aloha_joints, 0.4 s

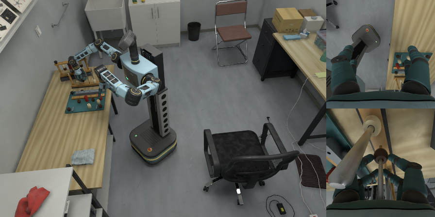R joints 47 96 -69 76 -74 80 -60, 309 -602 863, -12 17 -98, -79 -62 0, 28, tips 18 -21 131, 19 23 131, -19 9 127, -19 -7 127. L joints 115 27 -82 109 -63 100 50, 349 37 1126, 0 0 -100, 81 -59 0, 112, tips 19 66 131, 19 -66 131, -19 -66 131, -19 66 131. Torso joints 684. Base. Camera 784 1250 2262, -41 -54 -74, -76 65 -5
[1.998, 0.467, -1.432, 1.905, -1.095, 1.740, 0.879, 1.00, 0.019, 0.066, 0.131, 0.019, -0.066, 0.131, -0.019, -0.066, 0.131, -0.019, 0.066, 0.131, 0.815, 1.674, -1.198, 1.333, -1.290, 1.396, -1.052, 0.25, 0.018, -0.021, 0.131, 0.019, 0.023, 0.131, -0.019, 0.009, 0.127, -0.019, -0.007, 0.127, 0.684, 0.000, 0.000, 0.000]

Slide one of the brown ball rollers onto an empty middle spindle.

[1.998, 0.467, -1.432, 1.905, -1.095, 1.740, 0.879, 1.00, 0.019, 0.066, 0.131, 0.019, -0.066, 0.131, -0.019, -0.066, 0.131, -0.019, 0.066, 0.131, 0.815, 1.674, -1.198, 1.333, -1.290, 1.396, -1.052, 0.35, 0.018, -0.028, 0.131, 0.019, 0.028, 0.131, -0.019, 0.025, 0.131, -0.019, -0.025, 0.130, 0.684, 0.000, 0.000, 0.000]
